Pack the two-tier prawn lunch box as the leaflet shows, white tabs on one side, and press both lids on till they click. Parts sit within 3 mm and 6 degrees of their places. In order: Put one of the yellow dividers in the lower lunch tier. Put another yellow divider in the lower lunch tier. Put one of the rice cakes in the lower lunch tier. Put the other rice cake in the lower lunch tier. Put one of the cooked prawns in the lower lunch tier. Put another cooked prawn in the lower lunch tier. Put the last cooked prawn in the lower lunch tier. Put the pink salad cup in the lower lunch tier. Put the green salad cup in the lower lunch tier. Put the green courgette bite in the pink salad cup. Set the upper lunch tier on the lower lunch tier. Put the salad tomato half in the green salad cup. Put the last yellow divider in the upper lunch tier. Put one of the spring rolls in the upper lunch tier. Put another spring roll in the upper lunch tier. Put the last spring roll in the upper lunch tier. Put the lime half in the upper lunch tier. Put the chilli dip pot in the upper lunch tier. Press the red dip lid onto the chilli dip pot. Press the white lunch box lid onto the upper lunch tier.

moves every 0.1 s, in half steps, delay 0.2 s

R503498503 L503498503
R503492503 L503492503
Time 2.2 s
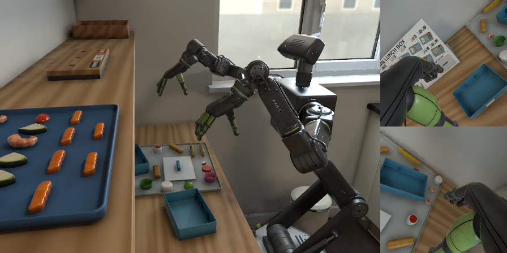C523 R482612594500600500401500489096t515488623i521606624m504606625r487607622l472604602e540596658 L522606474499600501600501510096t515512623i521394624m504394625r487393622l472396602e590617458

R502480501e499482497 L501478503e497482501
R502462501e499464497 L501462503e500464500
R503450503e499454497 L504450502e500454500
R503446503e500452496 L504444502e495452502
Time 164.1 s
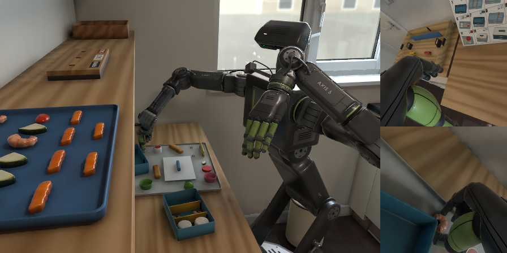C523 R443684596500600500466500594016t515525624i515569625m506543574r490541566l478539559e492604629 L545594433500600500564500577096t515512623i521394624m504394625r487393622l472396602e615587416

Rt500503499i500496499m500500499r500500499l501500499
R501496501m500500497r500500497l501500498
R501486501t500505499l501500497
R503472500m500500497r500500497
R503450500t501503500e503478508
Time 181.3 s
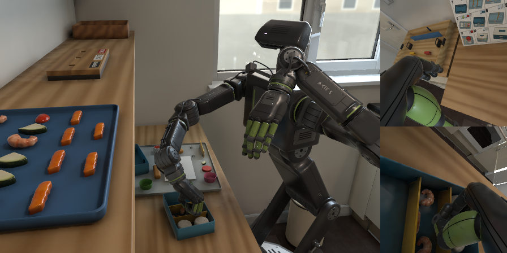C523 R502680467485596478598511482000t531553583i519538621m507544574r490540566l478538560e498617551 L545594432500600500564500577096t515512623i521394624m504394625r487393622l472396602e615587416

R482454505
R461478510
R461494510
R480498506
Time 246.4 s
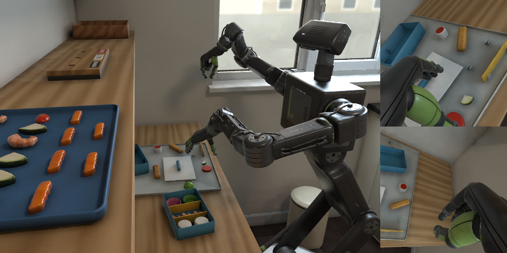C523 R522595606500600500403500525002t515535624i516559626m507544574r490541566l479539559e572584661 L514667562507598516592500461096t515512623i521394624m504394625r487393622l472396602e555618469

hold
R503498499 L503498499i499500500m500508500r500502501
Li497500500m500530494r500525500l501510505
Li495500500m501553474r501555484l504540505
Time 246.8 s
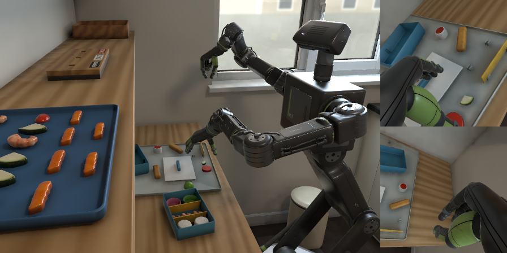C523 R522595606500600500403500524002t515535624i516559626m507544574r490541566l479539559e572584661 L514667561507598516592500461096t515512623i521394624m504394625r487393622l472396602e556618469

Li495500500m502551453r502559458l507562483
Lm502529458r502537446l506551456
Lm501509476r501512463l503523457
Lm500501492r501501485l500502474
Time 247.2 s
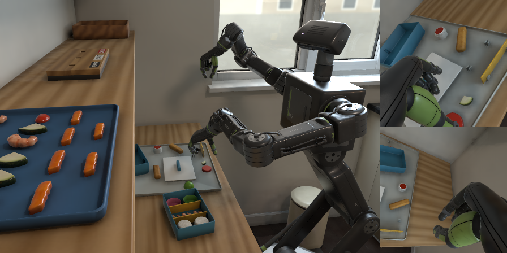C523 R522595606500600500403500524002t515535624i516559626m507544574r490541566l479539559e572584661 L514667562507598516592500461076t515512623i516395624m505448599r488448604l476438606e555618469

Lr501500496l500500494
Lm500500499l501500498
Lr500500499l501500498
hold
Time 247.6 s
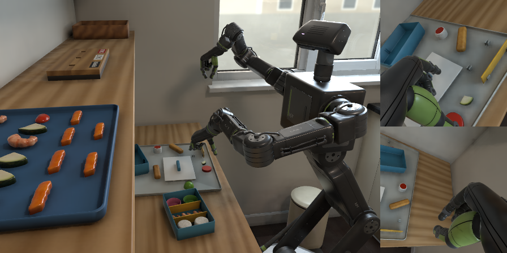C523 R522595606500600500403500524002t515535624i516559626m507544574r490541566l479539559e572584661 L514667562507598516592500461072t515512623i515395624m506456574r490460567l478462562e555618469

hold
Ll500500499
hold
L503500499t500494502i500512502
L502506496t500488502i500517502
L502512496t500489501i500515501
L502510496t500489500i500511500
Lt500491499i500511500
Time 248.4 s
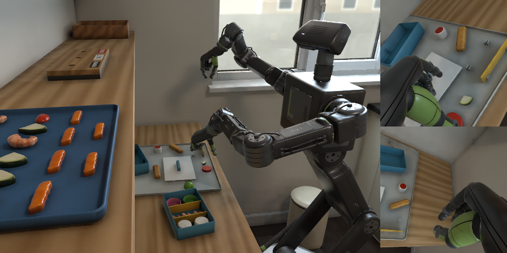C523 R522595606500600500403500524002t515535624i516559626m507544574r490541566l479539559e572584661 L514669561507598516592500461056t515504625i515409626m506456574r490460566l479461560e556619469

Lt500490500i500511500
Lt500489500i500511500
Lt500489500i500511500
Lt500490500i500506500
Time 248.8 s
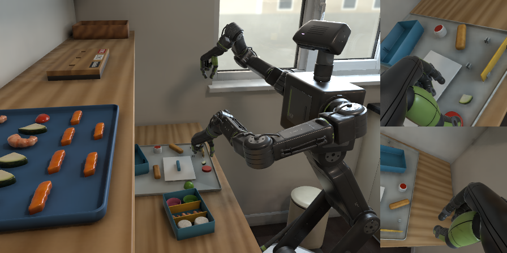C523 R522595606500600500403500524002t515535624i516559626m507544574r490541566l479539559e572584661 L514670561507598516592500461040t515493624i515421626m506456574r490460566l479461560e556620469

Lt500491500i500504500
Lt500501500i500503500
Lt501490498i502514497m500500499r500500498l500499499
Lt500495500i500501500m500500501r499500500l500499500
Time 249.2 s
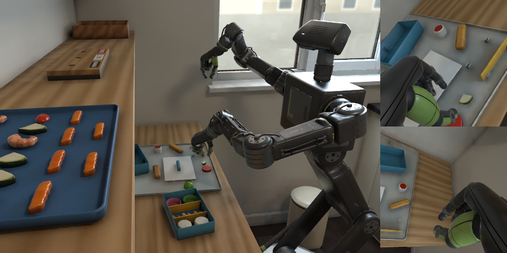C523 R522595606500600500403500524002t515535624i516559626m507544574r490541566l479539559e572584661 L514670561507598516592500461023t515481625i515429626m506456574r490460566l479461560e556620469

Lt500489498i500507498m500500499r500500499l500500499
Lt499500501i498493501m500500501r500500501l500500501
hold
hold
